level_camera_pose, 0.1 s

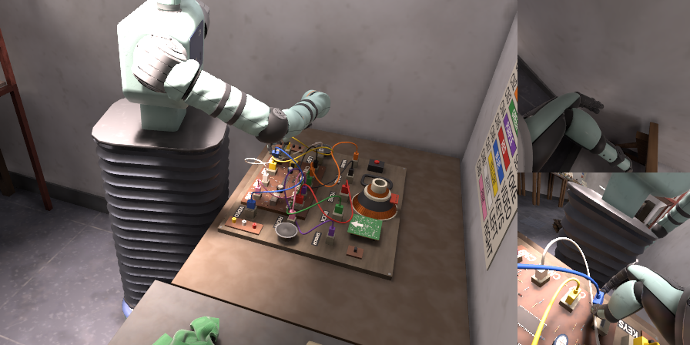R 86 731 1188, -10 97 -24, -94 -1 35, 8, tips 11 25 104, 13 54 105, 6 38 53. L -161 904 1488, 94 -34 -6, -31 -74 -59, 81, tips 13 10 103, 18 -89 104, 3 -90 105. Base. Camera 1613, 2 56 82, 100 -4 0
R521683547490597476406499535008t500500500i500500500m500500500 L460726622594466494469426441081t500500500i500500500m500500500 B500500500

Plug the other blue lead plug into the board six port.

R522684547491597475406500534000t502510497i502490497m500500499
